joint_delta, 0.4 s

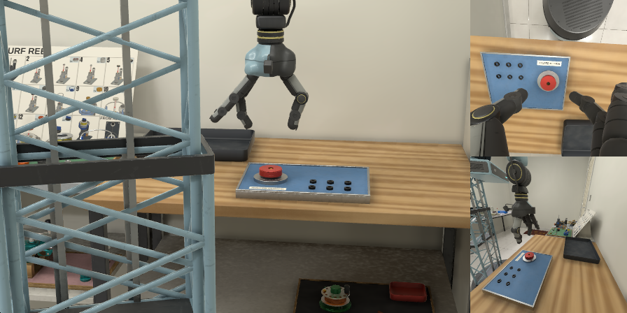R joints 51 59 4 117 -38 5 -82, 414 -390 168, 0 0 -100, 34 94 0, 80, tips 0 -52 176, 30 122 160, 0 51 178, -30 122 159. Torso joints 839. Camera -1277 19 580, 94 -18 -28, -19 -98 -1

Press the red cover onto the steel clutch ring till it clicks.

done
